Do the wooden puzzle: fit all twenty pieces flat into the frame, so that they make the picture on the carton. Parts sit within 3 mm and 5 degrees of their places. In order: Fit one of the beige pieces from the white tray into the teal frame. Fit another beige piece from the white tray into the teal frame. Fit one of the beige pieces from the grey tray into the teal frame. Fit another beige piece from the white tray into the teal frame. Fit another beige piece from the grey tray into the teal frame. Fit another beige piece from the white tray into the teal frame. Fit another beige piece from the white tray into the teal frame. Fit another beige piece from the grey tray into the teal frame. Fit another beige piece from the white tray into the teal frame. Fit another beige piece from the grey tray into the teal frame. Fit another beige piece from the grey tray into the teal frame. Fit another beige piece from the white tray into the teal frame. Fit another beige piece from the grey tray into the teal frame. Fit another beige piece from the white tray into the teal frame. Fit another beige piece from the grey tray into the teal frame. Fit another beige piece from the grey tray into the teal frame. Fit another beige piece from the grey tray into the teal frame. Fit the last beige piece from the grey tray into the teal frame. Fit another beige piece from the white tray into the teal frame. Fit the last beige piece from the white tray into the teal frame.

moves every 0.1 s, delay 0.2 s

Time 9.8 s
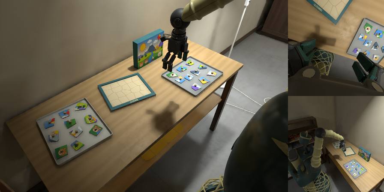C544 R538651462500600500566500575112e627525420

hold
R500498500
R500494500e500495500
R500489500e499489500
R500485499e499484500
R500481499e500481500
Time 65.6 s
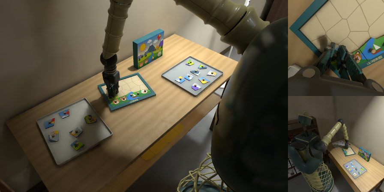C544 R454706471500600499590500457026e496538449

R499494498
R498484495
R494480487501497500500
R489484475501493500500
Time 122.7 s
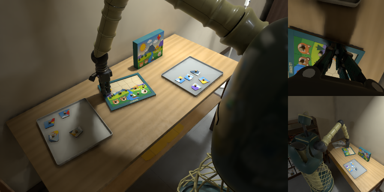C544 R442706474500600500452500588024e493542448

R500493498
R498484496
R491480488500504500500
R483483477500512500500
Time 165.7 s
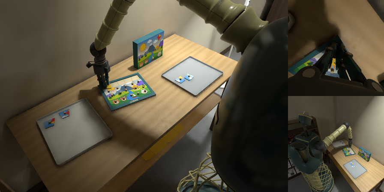C544 R438704489500600500538500593011e505548473

R500504499
hold
hold
R500501500500500500514
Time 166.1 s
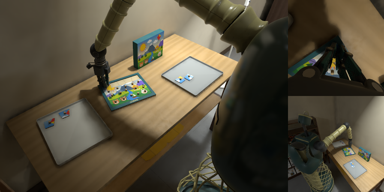C544 R438705489500600500538500593011e504549473

R500501500500500500511
hold
hold
R502493500
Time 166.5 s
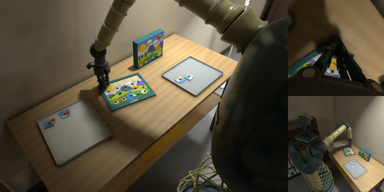C544 R438706489500600500538500593022e504549473

R505484500
R513481501500495500500
R525485502500487500500
R539490504500479500500
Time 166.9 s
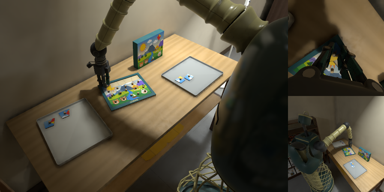C544 R440702489500600500537500593022e507544474

R550492506500472500500
R555492507500467499500
R556493506500466499500
R557494506500466499500e542486527
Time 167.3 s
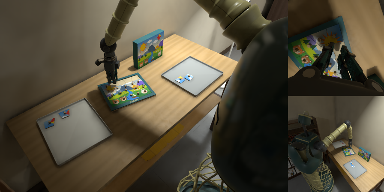C544 R458698491499600500503500600022e520535482

R556495506500467500500e543488526
R557496506500467500500e542489523
R556497506500467499500e540491520
R556498506500466499500e540493519
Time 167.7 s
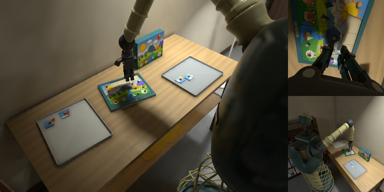C544 R482695494499600500453499588022e538529493

R556499507500466499500
R557501507500467499500
R556502506500467499500
R555502506500467499500e537497512
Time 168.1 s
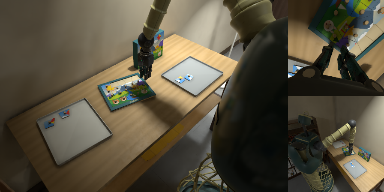C544 R507695497499600500415499553022e556526501

R557503506500466499500e536497510
R557505506500466499500e530497507
R556506506501467500500e522496504
R551506506501469500500e514496501
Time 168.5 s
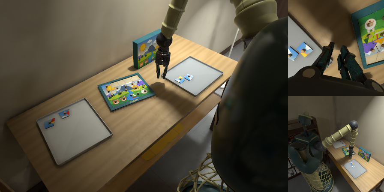C544 R529696500500600500401500511022e568525504

R545506504500472499500e509498501
R535505503500478499500e509501503
R525505503500485499500
R515504502500491499500
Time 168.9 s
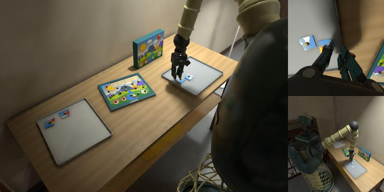C544 R553699503499600500408499461022e578524506

R507502501501496499500
R503501500
R502500500
R501500500500500500500
